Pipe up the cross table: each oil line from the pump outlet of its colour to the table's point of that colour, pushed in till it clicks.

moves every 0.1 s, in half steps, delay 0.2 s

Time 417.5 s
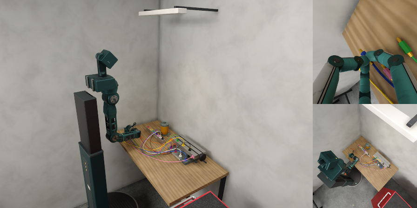C522 R428760686453565560539576449000t500501644i509505650m490506650e415718599

R512534516502508499500
R509538511
R504532505
R501520502
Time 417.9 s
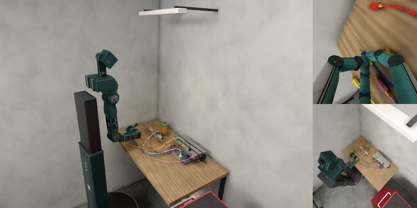C522 R431766690458564564536576446000t500501644i509505650m490506650e417718602

R502512499
hold
R500512500
R500512500497500502500
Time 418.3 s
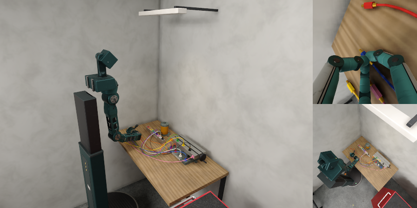C522 R432769691459564565536577447000t500501644i509505651m490506650e419718603

R501502502500500500500
hold
R501502502
hold
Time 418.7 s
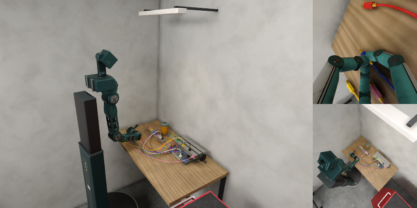C522 R432769691460564565537576447000t500501644i509505651m490506650e418718603

hold
hold
R500500500500500500500i460477457
Rt500519483i461477457
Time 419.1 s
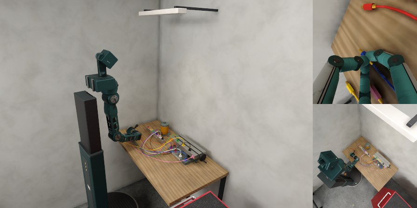C522 R432769691459564565537577447000t500501644i509505651m490506650e418718603

Rm538478458
Rt500518483
Rt500515486i466480466m534480467
Rt500506494i484491489m516491489
